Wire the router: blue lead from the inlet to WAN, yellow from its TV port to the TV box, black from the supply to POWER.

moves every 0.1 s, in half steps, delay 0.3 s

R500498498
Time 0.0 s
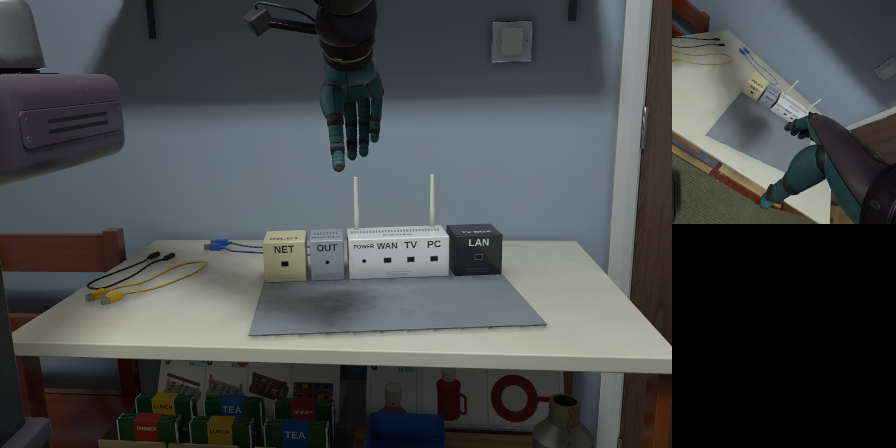C513 R501525464500600500507500600096t515488623i521606624m504606625r487607622l472604602e444416464

hold
Ri501500500r500489501l500498501
Ri502500500m501500500r500458494l502476507
Ri502500500m502500500r502437467l506446496
Rm502500500r503449447l507439468
Rr502477457l505461455
Rl501490465
Rr500500496l500501484
Rr500500498
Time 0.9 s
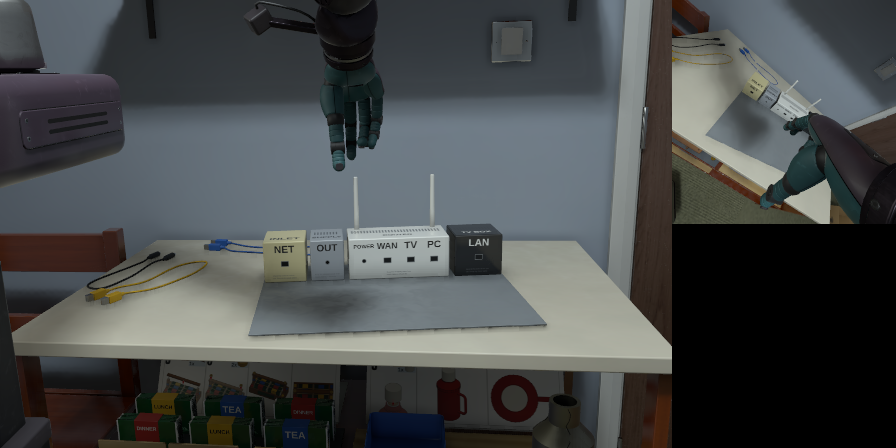C513 R501525464500600500507500600096t515488623i523606624m506606625r490540580l478541586e444416464

Rr500501496l501500497 B502500494
Rr500500498 B507500480
Rr500500498 B514499463
Rr500500498 B520498448
B523498440
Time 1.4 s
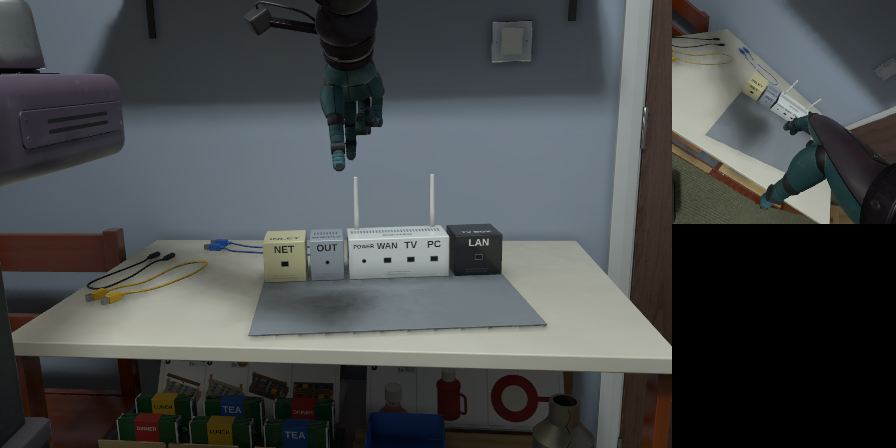C513 R503525463500600500509500600096t515488623i523606624m506606625r490540568l479539560e445416464

B523498440
B520498448
B514499462
B507500481
R496498494
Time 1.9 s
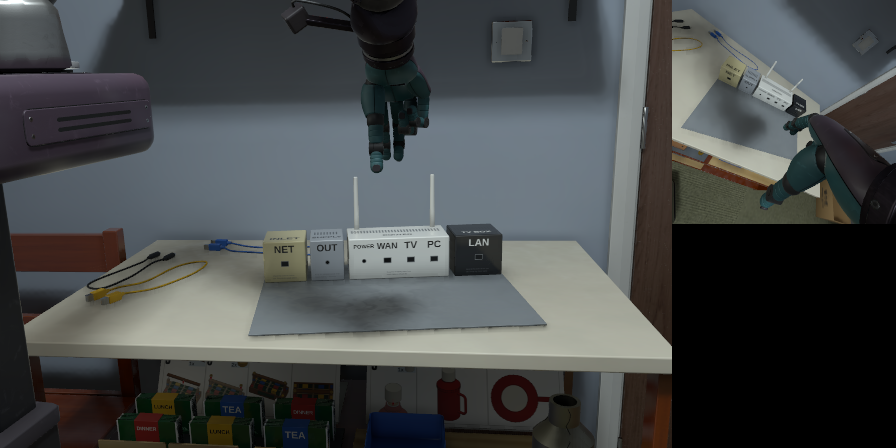C513 R518525457500600500528500596096t515488623i523606624m506606625r490540566l479539560e463416468

hold
hold
hold
hold
R498504498
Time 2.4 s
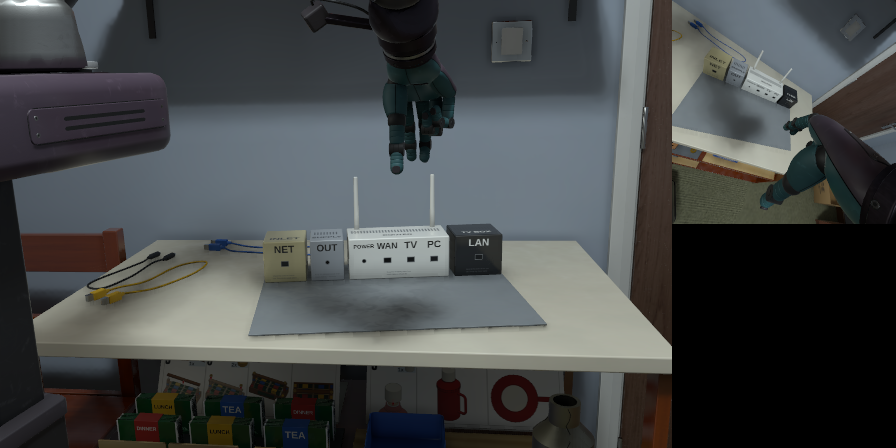C513 R522525454500600500532500595096t515488623i523606624m506606625r490540566l479539560e466416468

R498516496e500516500
R498534496e500534500
R500552498e502552500
R500564498e506562502
R500564498e504562502
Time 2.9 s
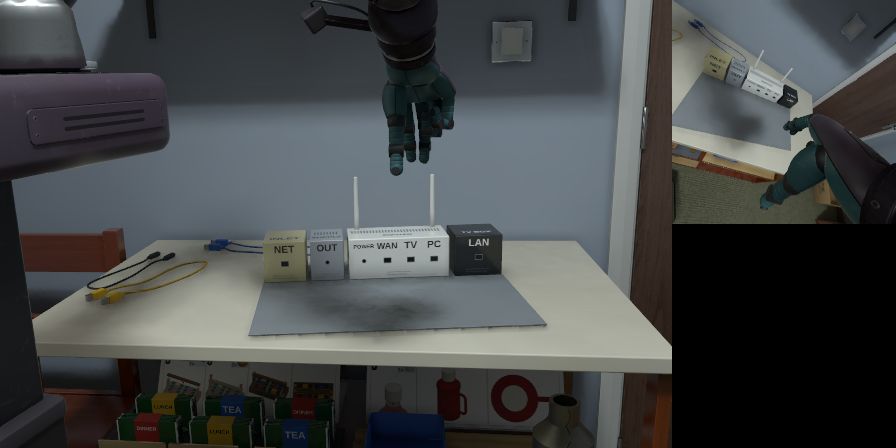C513 R522527454500600500532500595096t515488623i523606624m506606625r490540566l479539560e467418468

R498562498e504562502
R498556498e500556500
R498554498e500556500
R498554498e500554500
R498552498e500554500
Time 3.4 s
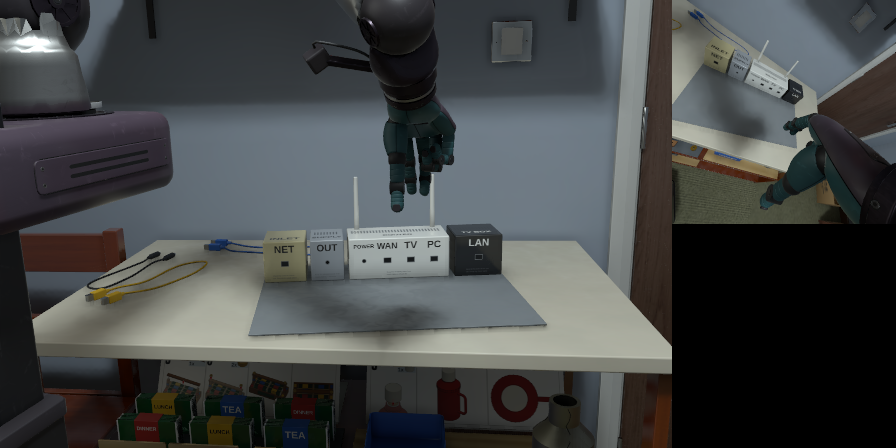C513 R522540454500600500532500595096t515488623i523606624m506606625r490540566l479539560e467430469

R498550498e498552500
R500542498e494548498
R500528498e492534497
hold
hold
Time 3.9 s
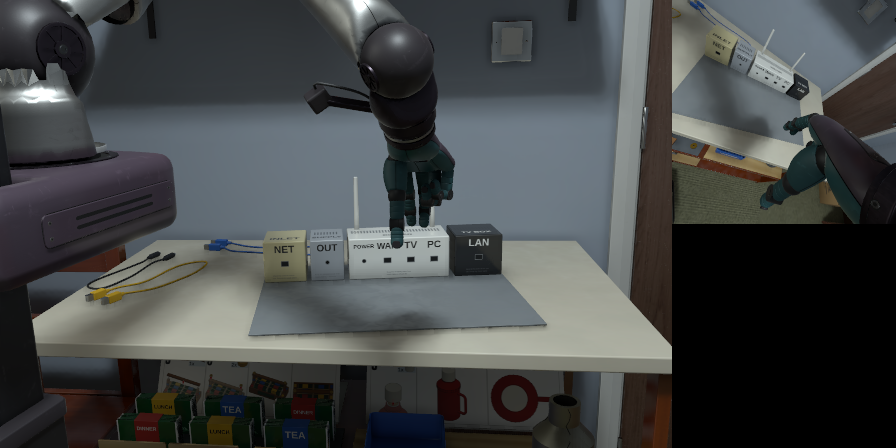C513 R522551454500600500532500595096t515488623i523606624m506606625r490540566l479539560e467440469

hold
hold
R489502513502500500500t500508501i500489501m500492500
R476502534t500512501i500485501m500488500
R454502567506498500500t500513501i501487500m500488500
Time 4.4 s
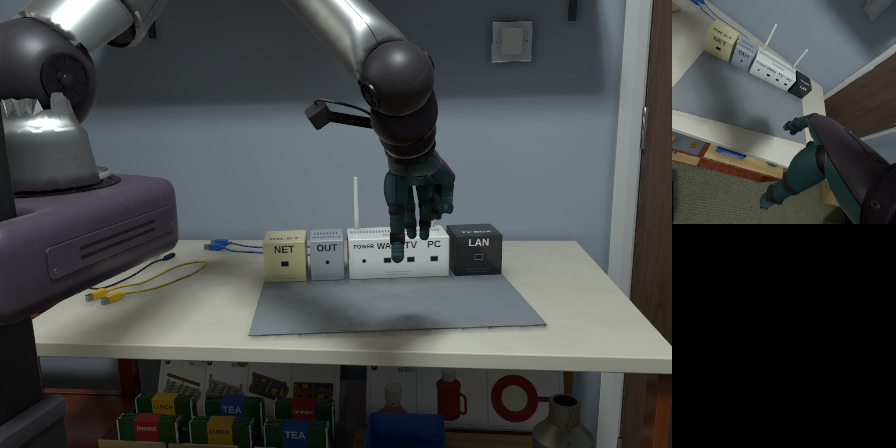C513 R522552454500600500532500595096t515488623i523606624m506606625r490540566l479539560e466443468

R435504601508498497500t500512500i501489500m500488500
R420504624510498497500t500513500i500488500m500488500
R411506636510498497500t500513500i500488500m500488500e402480527
R407508643510498499500t500512500i500488500m500488500e401486525
R405510645510498499500t500511500i500488500m500488500e403490523
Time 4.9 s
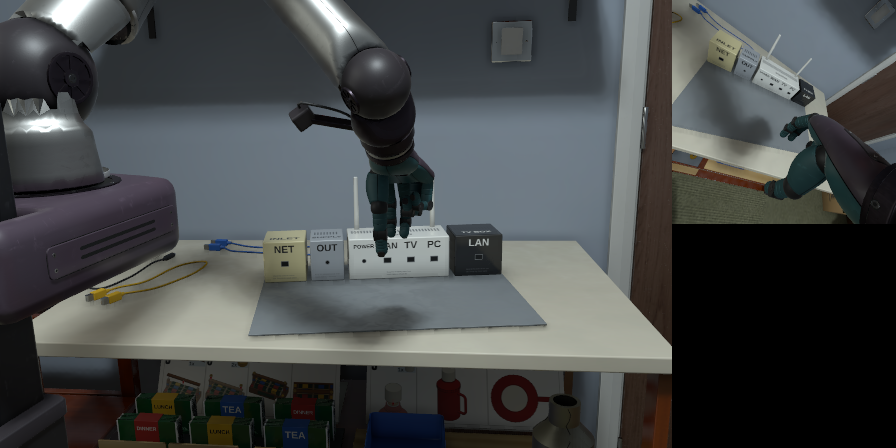C513 R514553468501600504532496595065t515506624i524584625m506588625r490540566l479539560e457439471

R407510645512498499500t500509500i500488500m500488500e407494518
R405510645512498499500t500509500m500488500e411500516
R405512645512498499500t500510500i500495500m500495500e415506518
R405512645512498499500t500505500i500497500m500495500e419512519
R407514645512498497500t500504500m500496500e421520521
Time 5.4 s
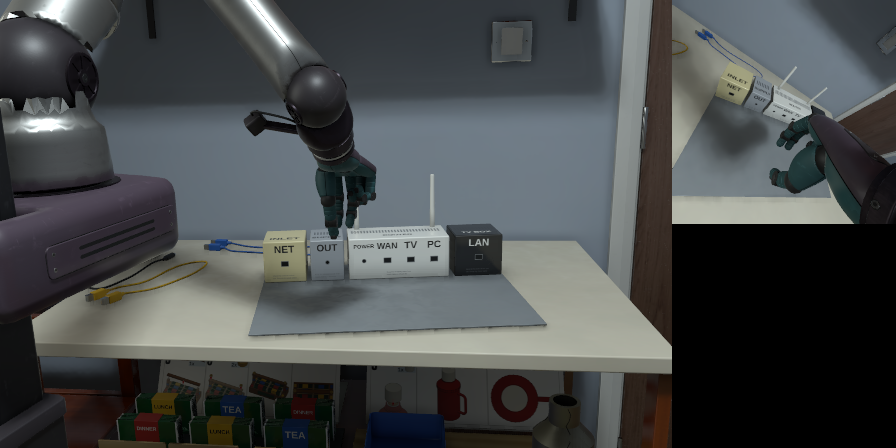C513 R496555498501599510530490595030t515523624i524566625m506569626r490540566l479539560e438437476

R407516645512498497500t500503499i500498499m500497499e425526523
R407518645512498499500t501513496i499493498m500494497r500501498l500500498e428534525
R407520645512496499500t500504499i500498499m500498499r500501500l500500499e430540527
R407522645512496499500t501509498i499496499m500495499r500501498l500500498e432548529
R407524645512496499500t501512496i499494498m500493498r500500497l501500497e434554530
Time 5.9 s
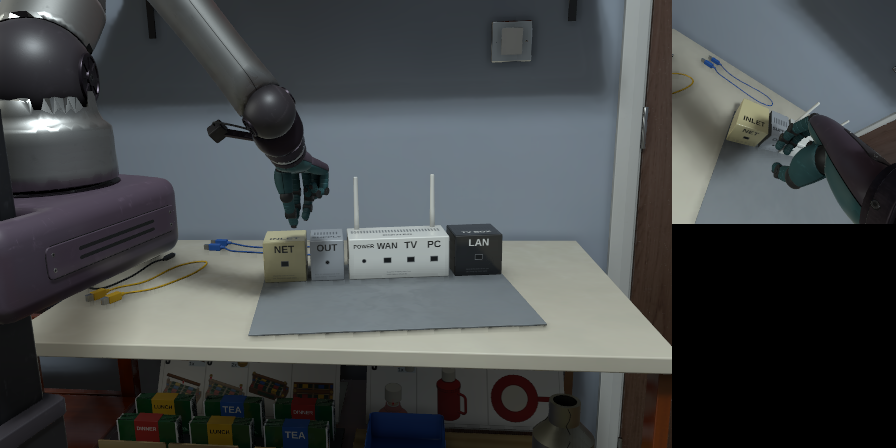C513 R478558527502598518529482594014t515533623i524561625m506562624r490540566l479539559e422441480

R407526643512498499500t500494501i500504501m500503501r500500501l500500501
R409530642512498499500t499490503i501506502r500500502
R409534642512498499500i501506502r500500502l500500502
R411536640512498497500r500500501l500500501
R411542640512498497500
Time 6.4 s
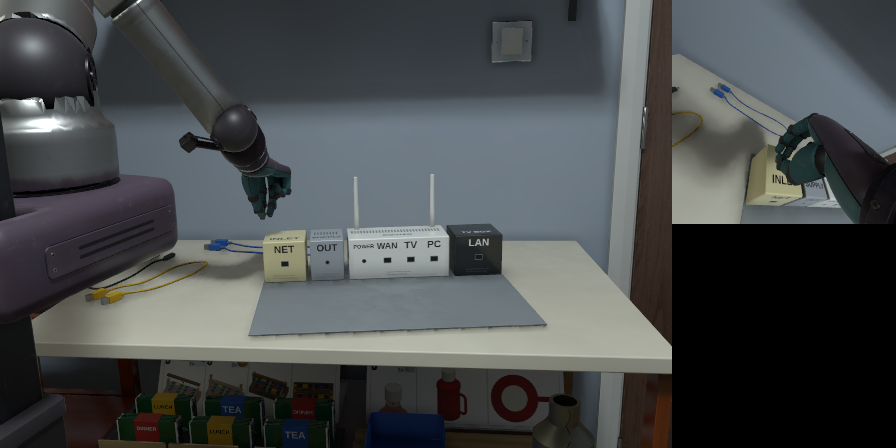C513 R460563557502597525527475593011t516535623i523561625m506561624r490540565l479539559e410451486

R413546638512498499500e454608533
R415554636512498499500
R418560630512498499500
R428564615512496499500
R438564596510498499500
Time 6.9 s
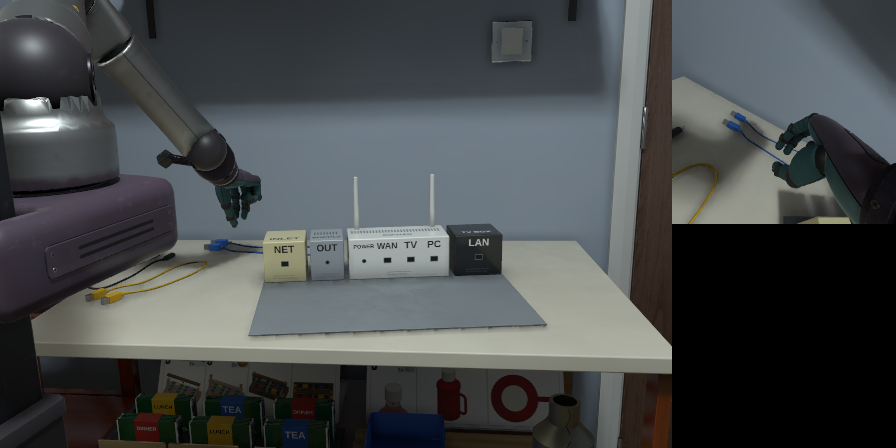C513 R442572586502595532525469592017t515531624i524562625m506563625r490540566l478539559e402469492

R457552569508498499500
R473538544
R488522523
hold
R500502502
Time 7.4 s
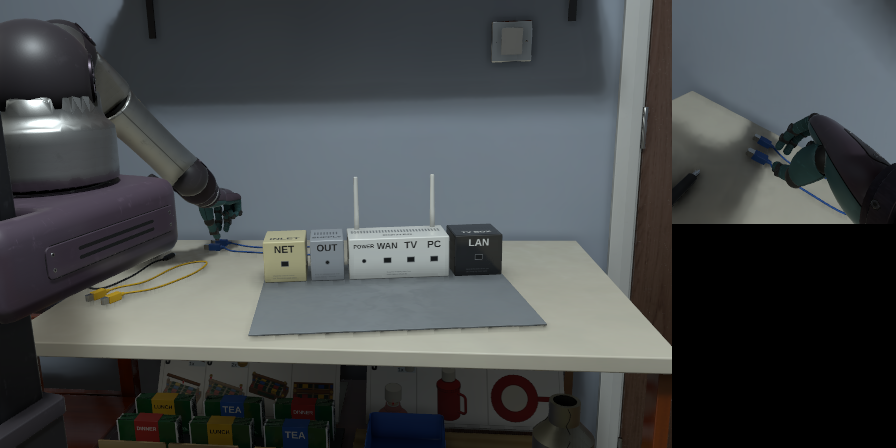C513 R430584605502593537524464590017t515531624i524562625m506563625r490540566l478539559e399491496

R502500498502500498500
hold
hold
hold
R498500496
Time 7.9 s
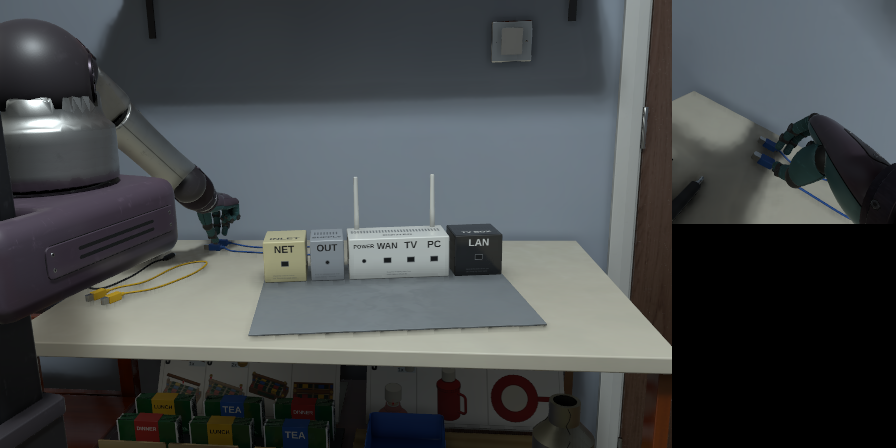C513 R430585606503593538523463590017t515531624i524562625m506563625r490540566l478539559e398494496

R494506494
R487514491502498502500
R485520489
R489524491
R494524494
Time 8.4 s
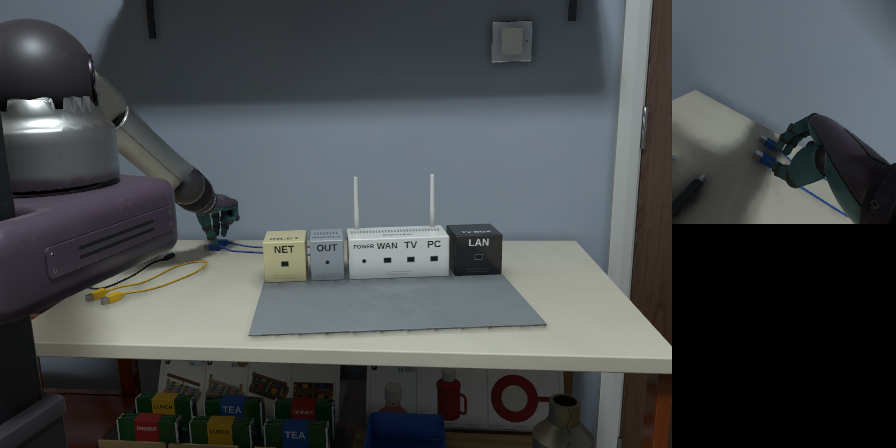C513 R428587606503592538523462590017t515531624i524562625m506563625r490540566l478539559e397495496

R498518502
R502510506
R503510508496500500500
R503512508494500500500m501498501
R505512508488500503500
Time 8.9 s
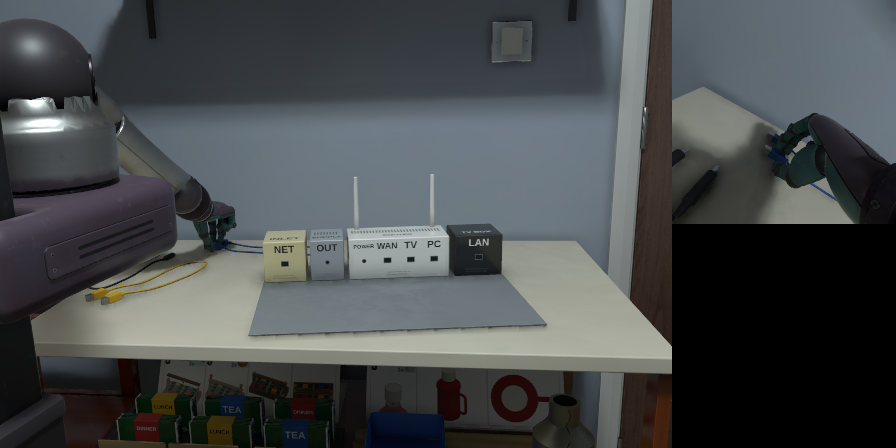C513 R427590606502592539523462590018t515531624i524563625m506565625r490540566l478539559e396499495

R505510508484500503500m500496500
R504512506478500505500
R504512504472500506500
R504510502468500508500i500498500m500496499
R504508502466500508500t500495502
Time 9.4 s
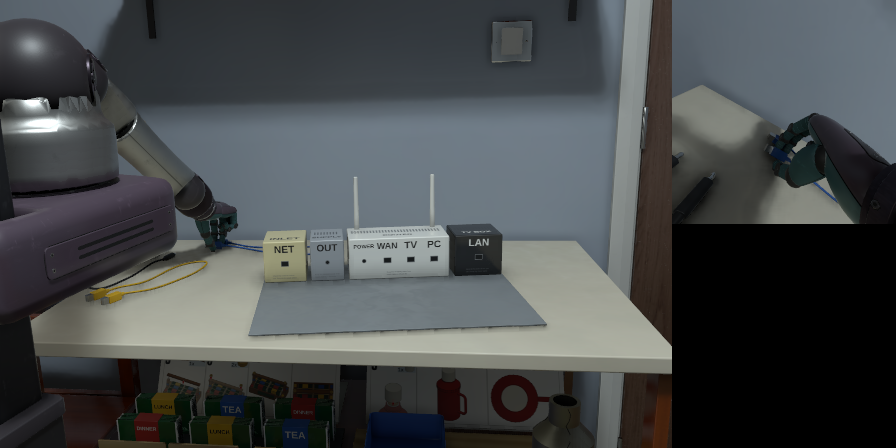C513 R427591608500595530523470593016t515533624i524564625m506564626r490540566l478539559e405496498

R504506500462500509500t500494502
R504506496462500509500t500493502
R504506494470500508500t500492502
Rt500492502
R503504492
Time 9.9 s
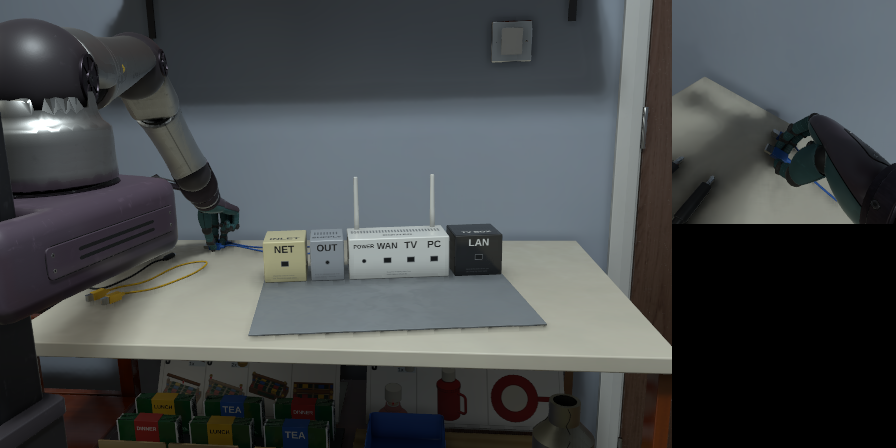C513 R427591608495600508524494597013t515534624i524563626m507562625r490540566l478539559e427495501

hold
Rt499494501
hold
Rt498495501m500501500
Ri500501500
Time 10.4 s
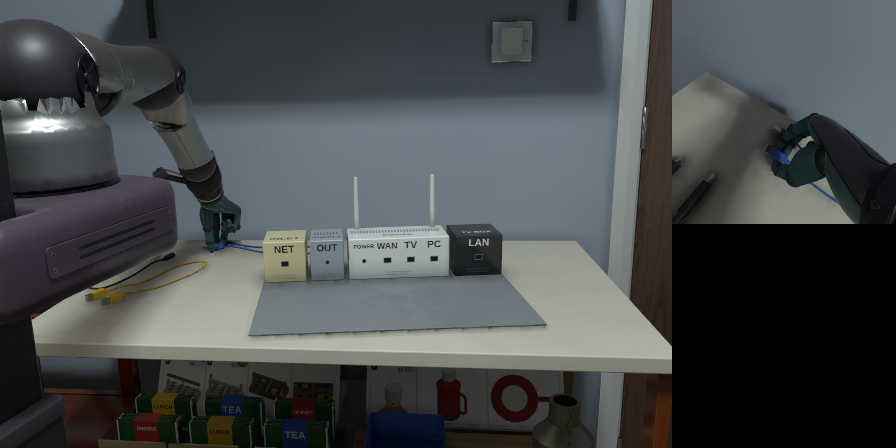C513 R427591607493600503524499597016t516531625i524562626m507561625r490540566l478539559e430498501

hold
Rm500501500
Rt499505500i500495500m500496500
Rt499506500
Rt499507499i500494499m500495500
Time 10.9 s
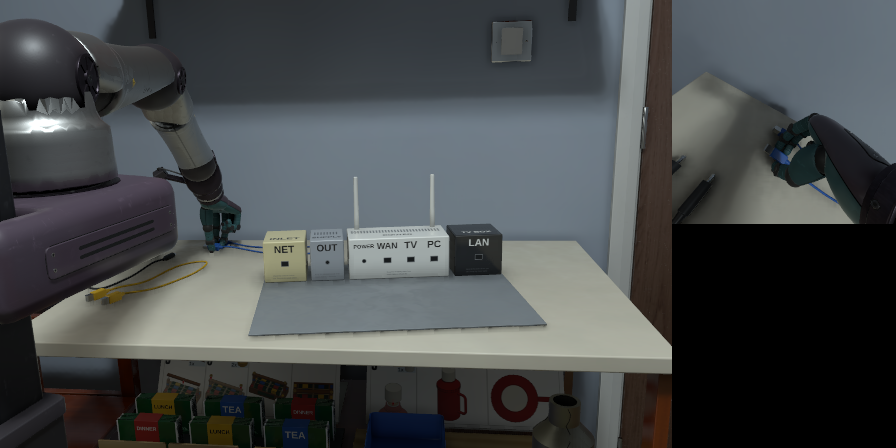C513 R427591607493600502525499597017t516530625i524563626m507562625r490540566l478539559e430498501

Rt499507498i499497499m500499499
Rt500515495i498494498m499495498r500500498l501500498
Rt501522492i498491497m499492496r500500497
Rt502524491i498489496m499490496l501501497
Ri498488496m499490496r500500497
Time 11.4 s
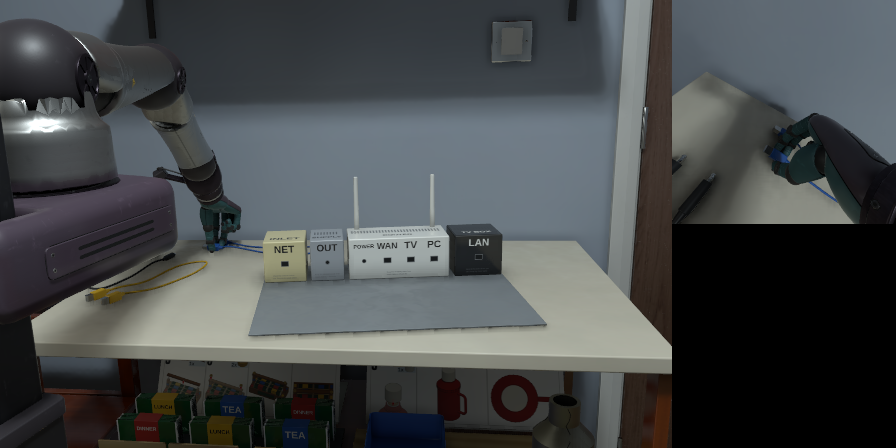C513 R427591607493600502524500597012t516532625i524560626m507560625r490540566l478539559e430497501

R502502496r500500497l501500498
R502498494r500500497l500500498
R502490494
R502478496t502521492i498488495r500500497l500500498
R502462496
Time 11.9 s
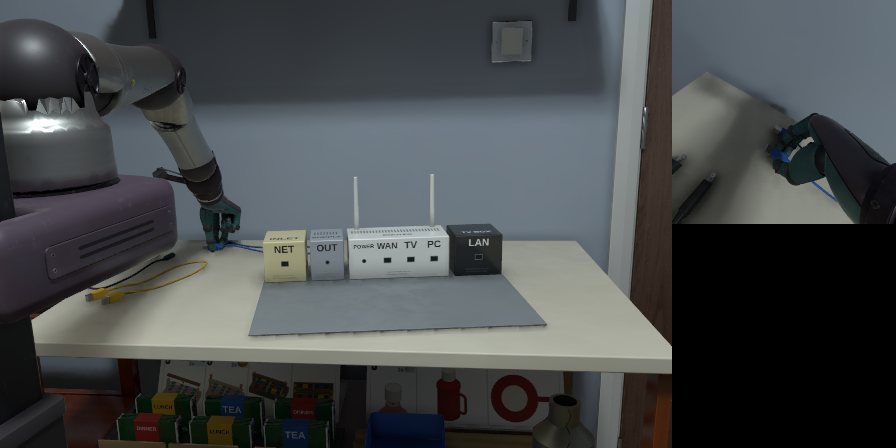C513 R427591607493600502524499597010t515535624i523560626m506559625r490540561l479540555e430497501

R502448498m500489495r500501497l500501498
R502450498
R502466496
Rr500501499l500501499
hold
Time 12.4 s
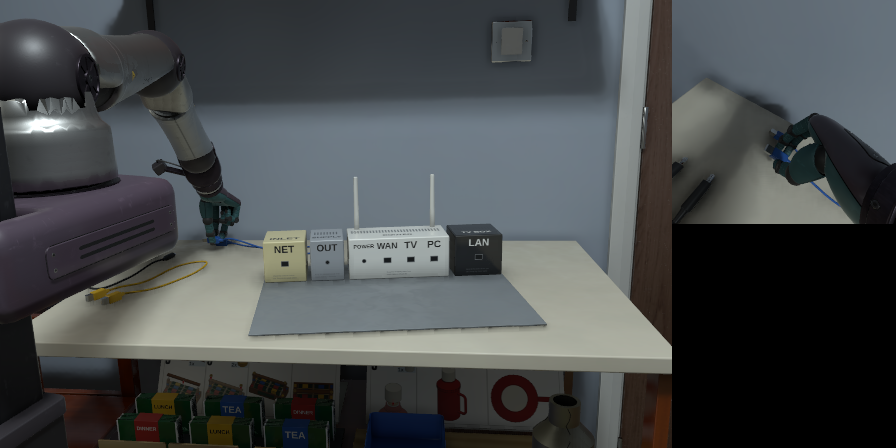C513 R428585607493600502525499597010t515535624i523560625m506559625r490541557l478541552e431491500

hold
Rr499501499
hold
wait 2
R502496496
hold
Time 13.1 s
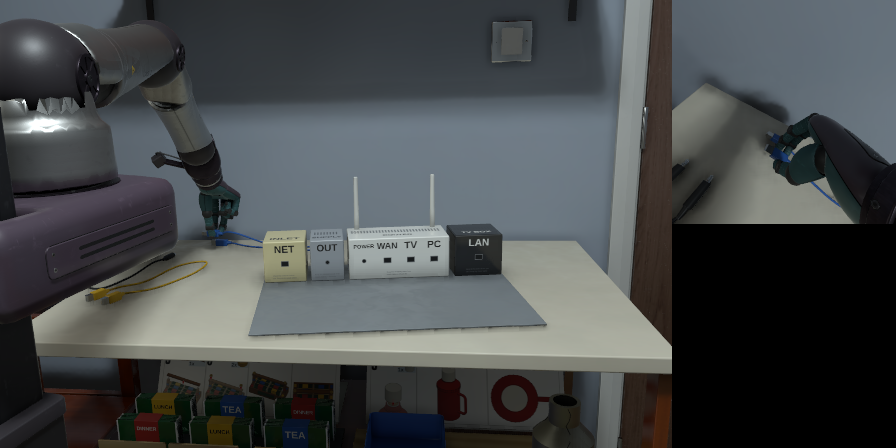C513 R428583607493600502524500597010t515535624i523560625m506559625r490543556l478542551e431489500

hold
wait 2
R503494480500504500500t503526489i498486494m499487493e502480500
R507488459498510500500t503527489i498485494m499486493
R513484421498522500500
R522480386496534500500
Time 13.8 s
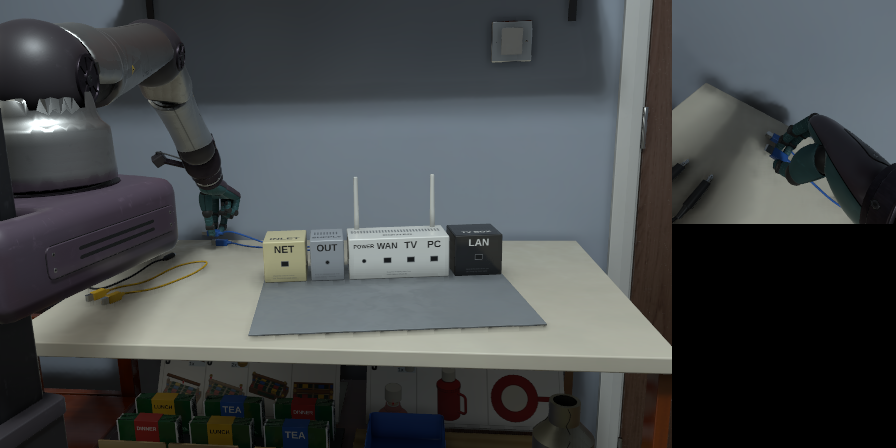C513 R428583606493600502525500597010t515535624i523560625m505559625r490543556l478542551e431488500

R530480356496542500500
R537482341496548500500
R541484333496550500500
R543488331496552502500
R541490331496552502500
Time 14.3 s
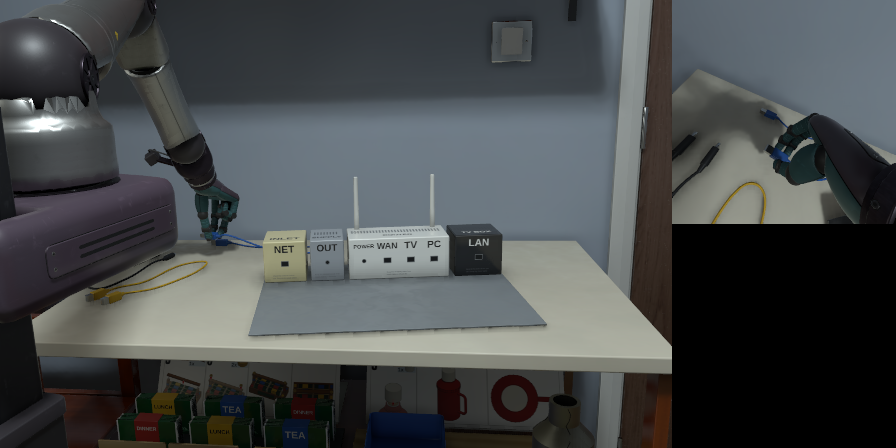C513 R432580582493600502548502588010t515535624i524559625m505559625r490543556l478542551e418467495

R541494331496552502500
R541494333496552500500
R543496333496552500500
R547496334496552502500
R553496336496550502500
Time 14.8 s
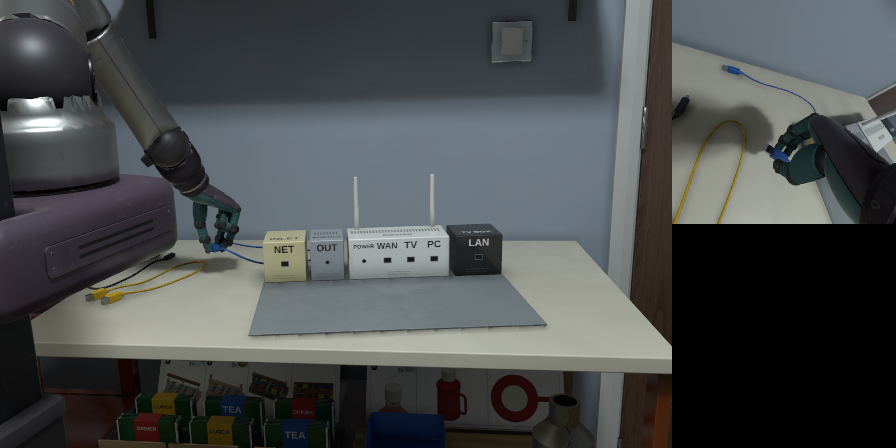C513 R438579552492600502573504569010t515535624i524559625m505559625r490543556l478542551e396456484

R563496339496550502500
R576496347496550502500
R595494363496550504500
R610492380496550504500
R614494400496544504500
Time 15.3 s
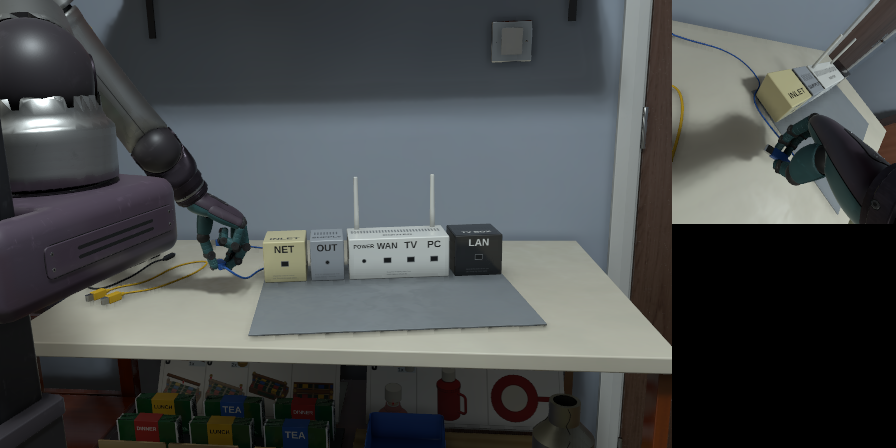C513 R449578520491600503592507540010t515535624i524559625m505559625r490543556l478542551e388452478

R605498419498538502500
R580502441498528502500
R555504458498520500500
R530504476
hold
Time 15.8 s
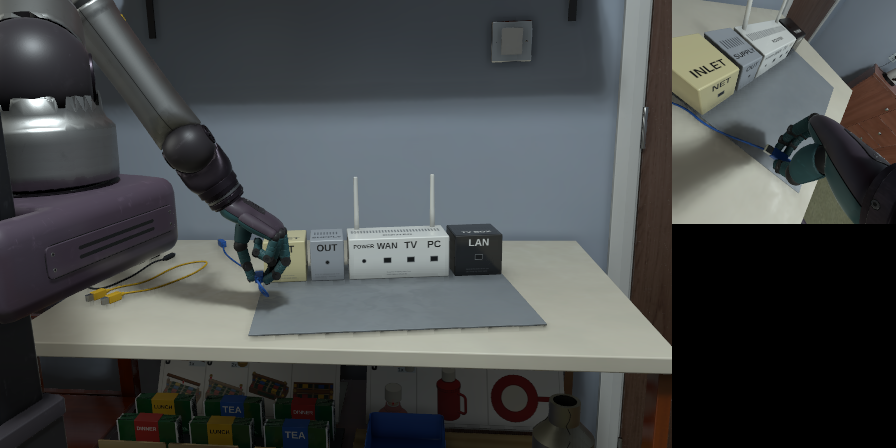C513 R469578501490599504599510511010t515535624i524559625m505559625r490543556l478542551e402449482

hold
hold
hold
hold
hold
R502500500
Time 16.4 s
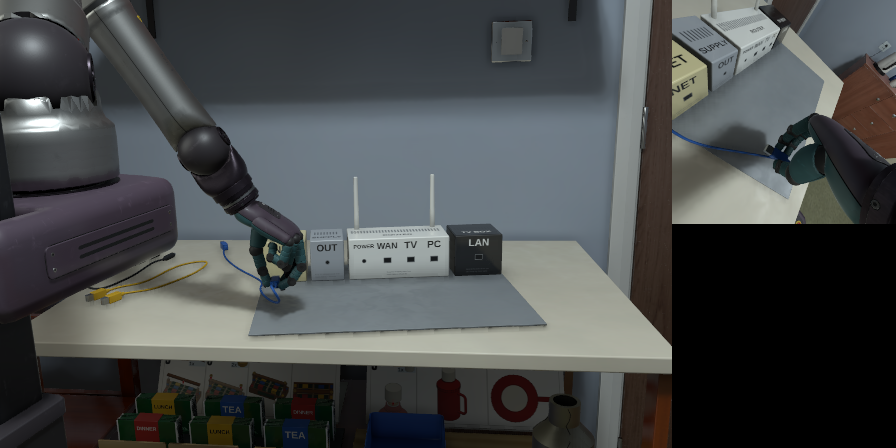C513 R473578498490599504599510507010t515535624i524559625m505559625r490543556l478542551e405450483

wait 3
R501500514
R500502534
R500508566500502498500i497484494m500486492
R500516594500502496500
R500522614500502494500e490548525
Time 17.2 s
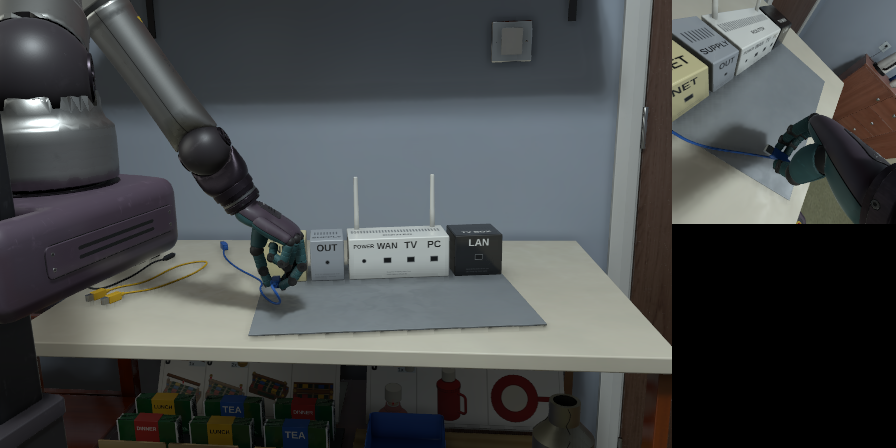C513 R473579501490599504599510507010t515535624i524559625m505559625r490543556l478542551e405450484

R498522618500500494500
R499516604500500494500
R500510584
R498504564
R499502548
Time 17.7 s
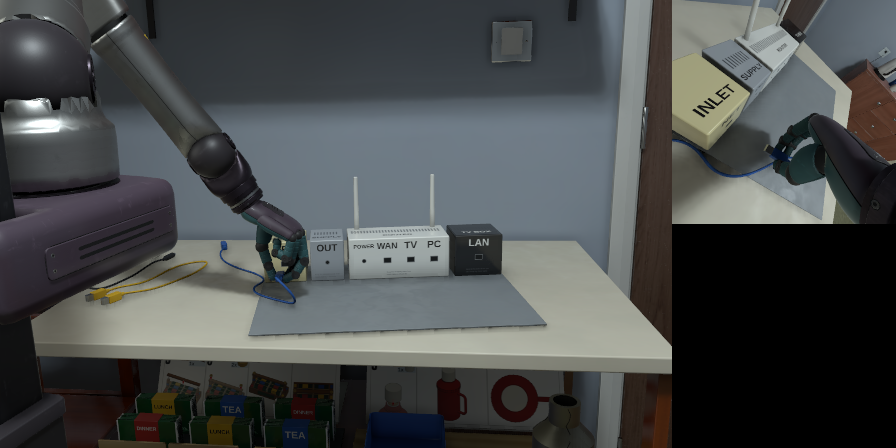C513 R473582521493600503600506506009t515534624i523559625m506558624r490543556l478542551e404458488

R500498536
R502498528
R503500522500500506500
R503500518501500510500
R503498516500502506500
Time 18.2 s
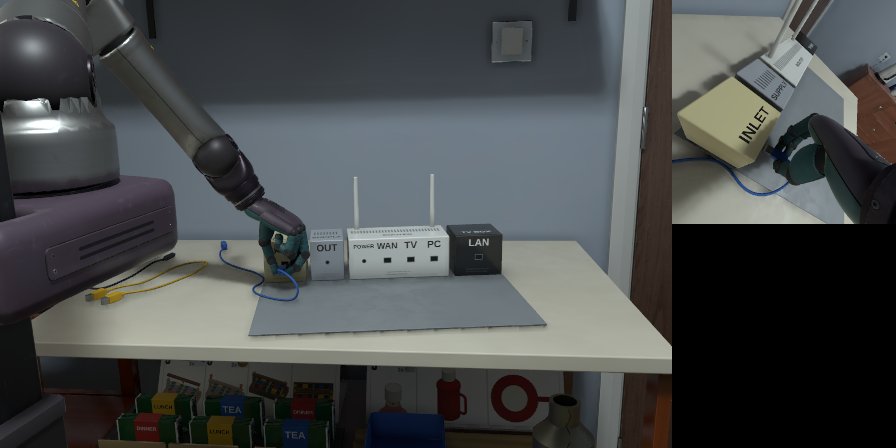C513 R473583532494600503600505506009t515534624i523559625m506558624r490543556l478542551e405462490

R499496512502502496500
R495498508501502486500
R492498507501500482500
R496498506501500492500
R500498506502500504500
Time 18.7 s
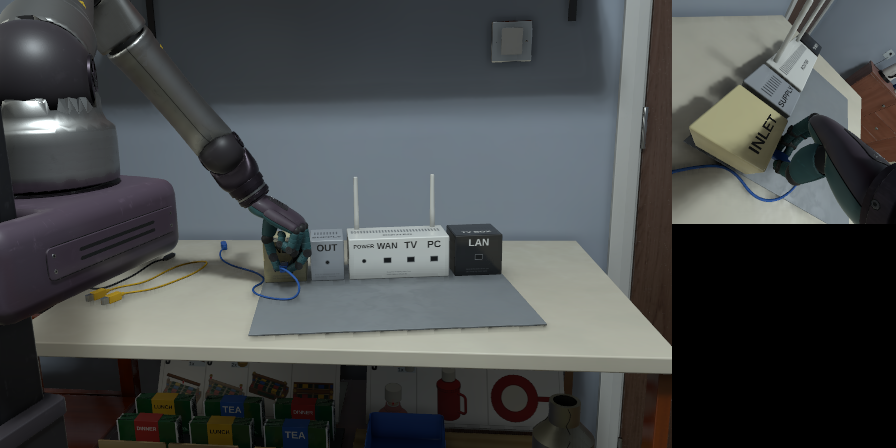C513 R473583535495600503600504504009t515534624i523559625m506558624r490543556l478542551e406463491

hold
hold
hold
R498498504500498502500
hold
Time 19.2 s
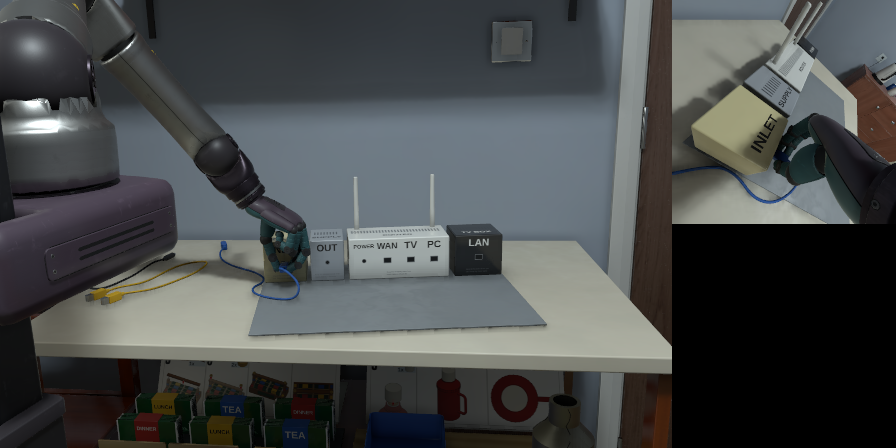C513 R473583535495600503600504504009t514534624i523559626m505559624r490543556l478542551e404464491

hold
hold
R498498500
R500498494502498500500
R499498484
R500500474
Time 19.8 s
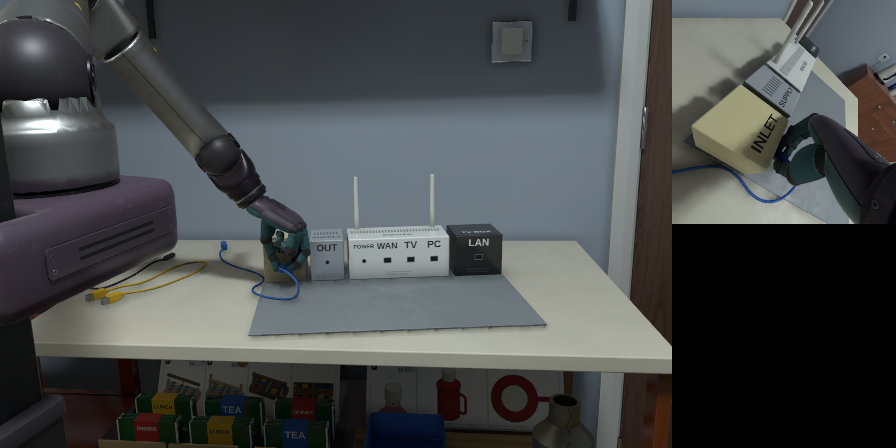C513 R473583535495600503600505504009t514534624i523559626m505558624r490543556l478542551e405463491

R501500462
R503498454
R504498464
hold
hold
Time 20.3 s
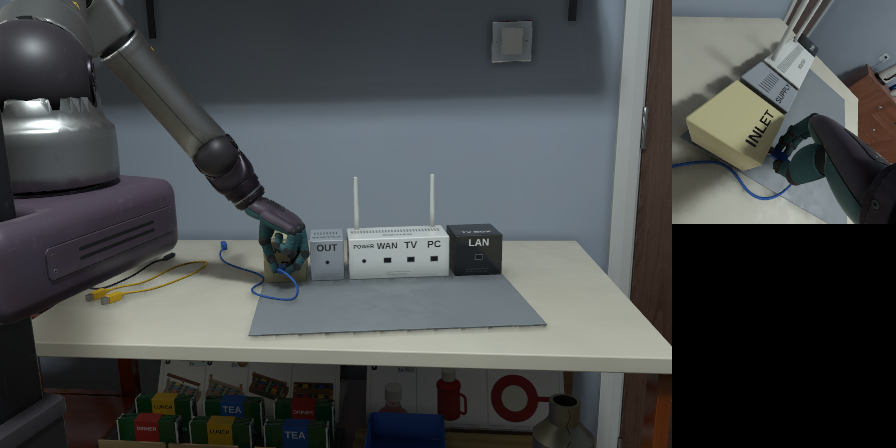C513 R473583530495600503600505505009t515534624i523559626m506558624r490543556l478542551e404462490

Rt502527489m500487494
hold
hold
R505498508502498502500
R507498518504496502500
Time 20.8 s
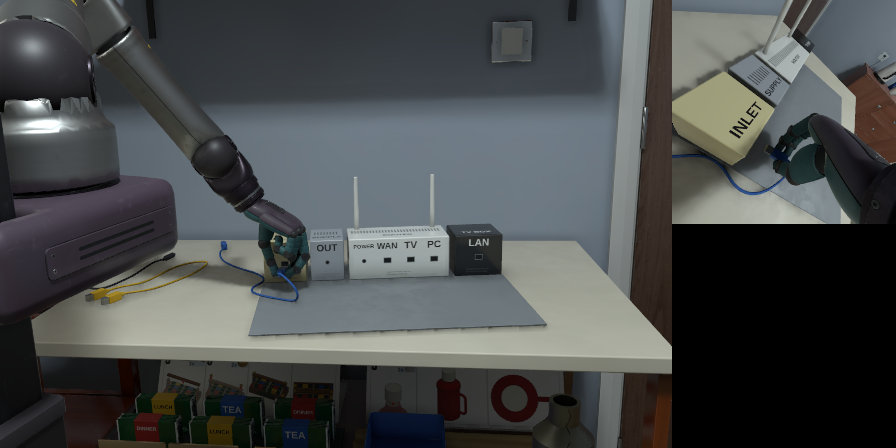C513 R473583528495600503600505505010t515534624i523559626m506559625r490543556l478542551e403461489

R506498526
R504498528502498502500
R504498526500500506500
R503498522501500510500
R501498518500500504500
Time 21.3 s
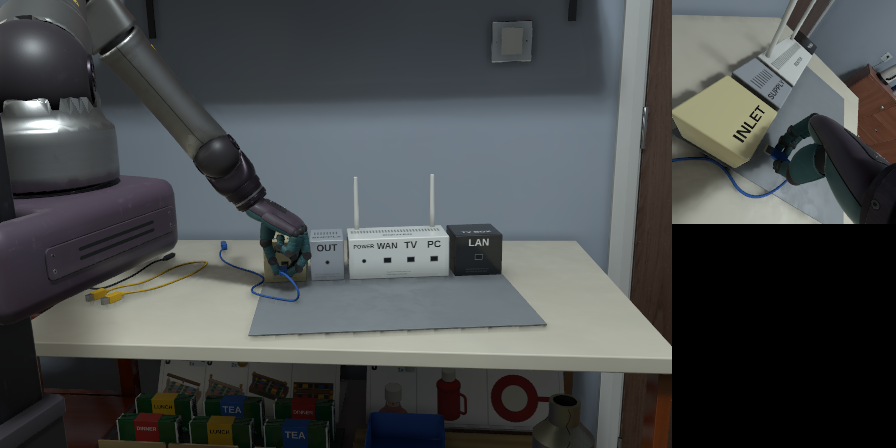C513 R474583531494600505600506507010t515534624i523559626m507559625r490543556l478542551e405462490

R499496514500500496500
R495496510501500486500
R493496511503500484500
R495498508501500492500
R499496510502500504500
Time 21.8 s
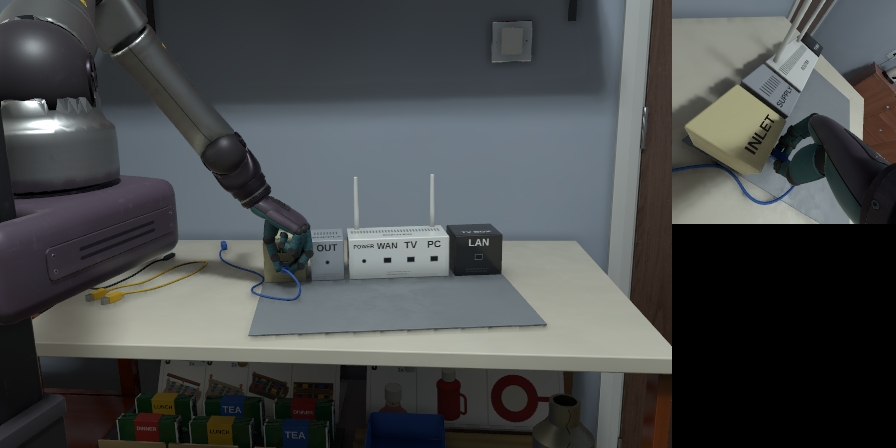C513 R474583534492600504600507507009t514534624i523559625m507559625r490543556l478542551e406462491

hold
hold
Rt506527489
hold
hold
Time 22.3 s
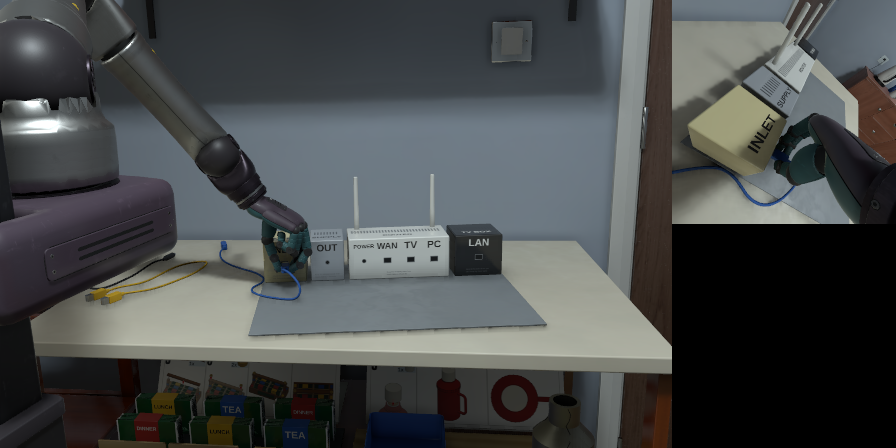C513 R474583534495600504600505506009t513534624i522559625m507559625r490543556l478542551e405463491

R498496504502498502500
R500498498
R499498488
R501498478
R500498464502498500500
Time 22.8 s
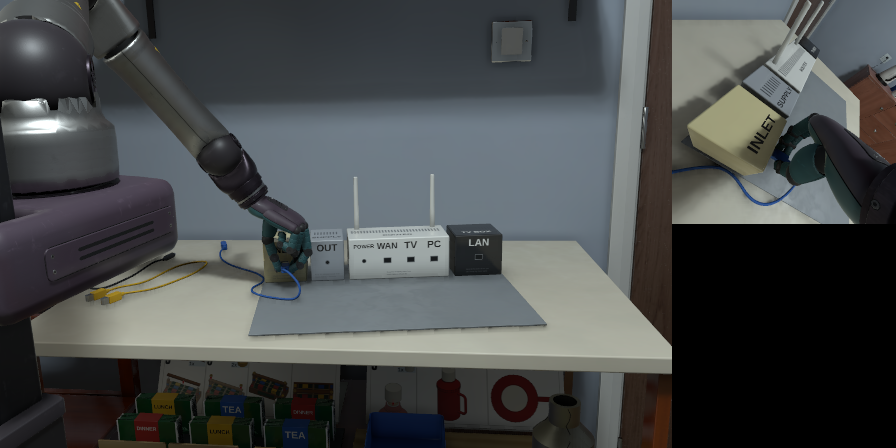C513 R474583534494600504600506506009t514534624i523559625m507559625r490543556l478542551e406463491

R501498454
R501498462
hold
hold
hold
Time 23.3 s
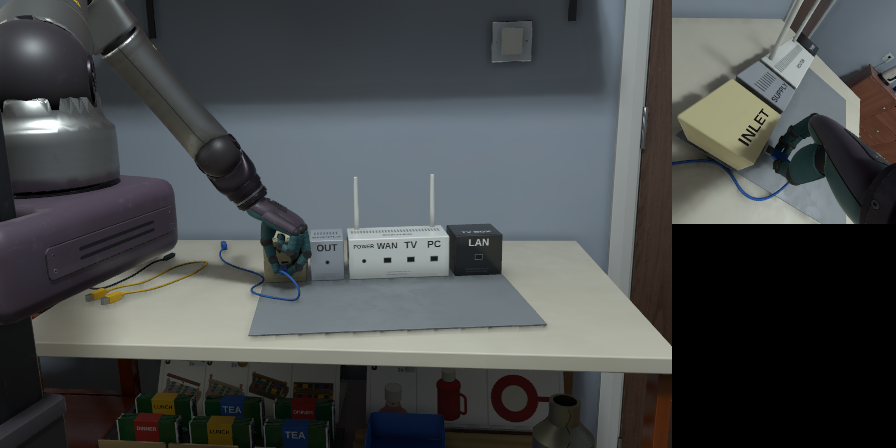C513 R474583529494600505600506507010t515534624i523559626m507558625r490543556l478542551e404461489

hold
R497500508498502500500
R493500518496504500500
R494500528
R496498528
